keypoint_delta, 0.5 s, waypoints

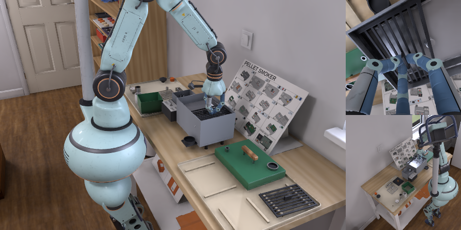R 159 627 1128, 0 100 5, 50 -4 86, 1, tips 0 -6 146, 10 7 147, -6 2 145. Base. Camera 786, 0 50 87, 100 1 0

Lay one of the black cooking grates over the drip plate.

R500500500493500488506499511t500490501i509504500m492505501 B500500500
